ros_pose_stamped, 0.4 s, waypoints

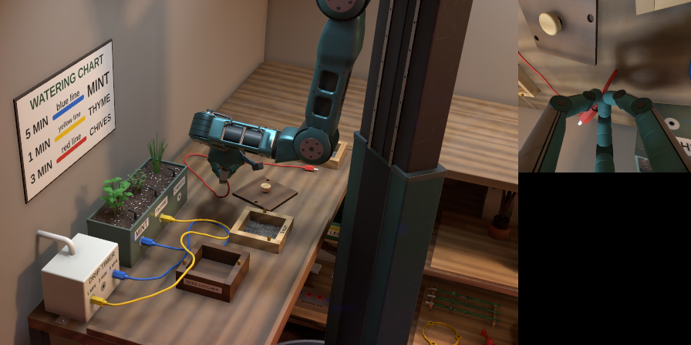R 203 -288 81, -10 -41 -91, 99 6 -14, 1, tips 0 -13 154, 6 3 153, -6 3 153. Base. Camera 838 1218 1042, -38 -78 -50, -91 41 6
pose: {position: {x: 0.2035, y: -0.2882, z: 0.0805}, orientation: {x: 0.658, y: 0.722, z: -0.188, w: 0.104}}
gripper: {position: 0.0008}
thumb: {thumb_x: 0.0000, thumb_y: -0.0127, thumb_z: 0.1537}
index: {index_x: 0.0059, index_y: 0.0034, index_z: 0.1528}
middle: {middle_x: -0.0057, middle_y: 0.0033, middle_z: 0.1532}
base: {forward: 0.0000, left: 0.0000, turn_left: 0.000}

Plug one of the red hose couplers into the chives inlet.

pose: {position: {x: 0.2380, y: -0.2598, z: 0.0605}, orientation: {x: 0.492, y: 0.863, z: -0.113, w: 0.016}}
gripper: {position: 0.0000}
thumb: {thumb_x: 0.0000, thumb_y: 0.0013, thumb_z: 0.1468}
index: {index_x: -0.0072, index_y: -0.0047, index_z: 0.1437}
middle: {middle_x: 0.0083, middle_y: -0.0047, middle_z: 0.1433}
base: {forward: 0.0001, left: 0.0000, turn_left: 0.000}
